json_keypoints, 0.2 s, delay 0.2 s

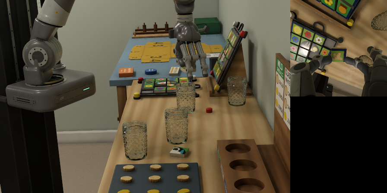R 424 376 118, -1 0 -100, 84 -54 -1, 35, tips 0 -31 158, 30 95 176, 0 28 161, -30 95 176. Base. Camera 1367 -1140 563, -58 76 -30, 81 59 -6
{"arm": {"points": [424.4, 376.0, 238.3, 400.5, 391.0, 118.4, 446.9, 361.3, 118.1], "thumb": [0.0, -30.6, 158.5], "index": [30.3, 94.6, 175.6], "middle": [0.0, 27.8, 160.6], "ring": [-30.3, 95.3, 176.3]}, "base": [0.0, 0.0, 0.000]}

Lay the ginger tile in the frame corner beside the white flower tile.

{"arm": {"points": [388.7, 407.3, 175.2, 377.6, 424.1, 55.2, 400.3, 390.4, 55.2], "thumb": [0.0, -18.7, 152.4], "index": [30.3, 94.7, 175.6], "middle": [0.0, 8.8, 151.6], "ring": [-30.3, 95.1, 176.4]}, "base": [-0.1, 0.0, 0.000]}
